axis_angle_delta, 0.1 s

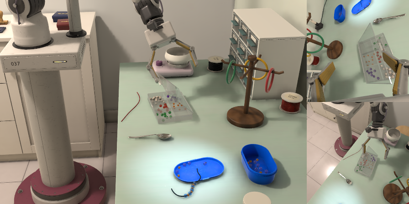R 375 562 124, 61 33 -72, 11 -94 -33, 135. Camera 1561 403 680, -87 5 -49, 7 100 -2

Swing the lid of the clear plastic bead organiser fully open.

position: -0.7 4.9 4.0; rotation: 0.88 0.44 0.16 6.3
